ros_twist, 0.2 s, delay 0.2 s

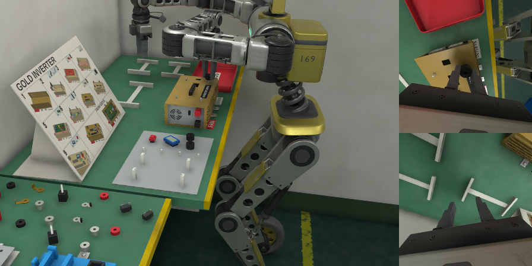R 511 -252 136, 0 0 -100, -48 87 0, 47. L 242 -119 106, 1 0 -100, -81 58 -1, 24. Base. Camera 226 1440 710, 2 -88 -48, -100 -4 3

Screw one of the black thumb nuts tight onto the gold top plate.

right_twist: {linear: {x: 0.000, y: 0.000, z: 0.000}, angular: {x: 0.00, y: 0.00, z: 0.00}}
right_gripper: {position: 0.047}
left_twist: {linear: {x: -0.002, y: -0.001, z: -0.046}, angular: {x: 0.00, y: 0.00, z: 0.00}}
left_gripper: {position: 0.000}
cmd_vel: {linear: {x: 0.000, y: 0.000}, angular: {z: 0.00}}
